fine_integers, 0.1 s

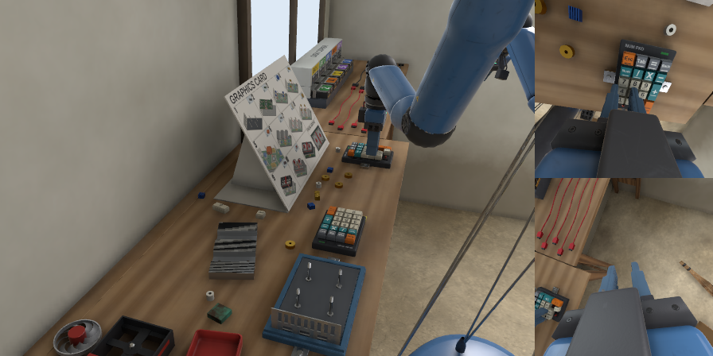R 409 -397 191, 50 -27 -82, -48 -88 0, 28. L 479 -59 46, 0 0 -100, 53 -85 -1, 21. Base. Camera -238 895 564, 69 -55 -47, -63 -78 0
40881,-39746,19133,27796,-7062,8644,2753,47950,-5912,4554,-30159,-8607,52,2121,0,0,0

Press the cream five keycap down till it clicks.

41126,-39794,19139,27801,-7059,8617,2753,47786,-4229,6818,-30441,-7831,-25,2758,54,-22,0
